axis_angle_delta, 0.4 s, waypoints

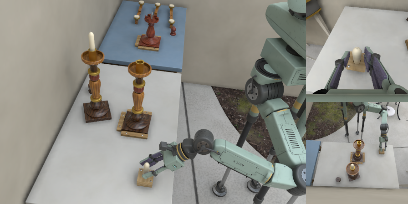R 718 154 71, 74 -12 -66, -16 -99 0, 41. Camera 893 771 978, -20 -72 -66, -98 21 7

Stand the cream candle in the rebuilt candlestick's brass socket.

gripper: 1.0
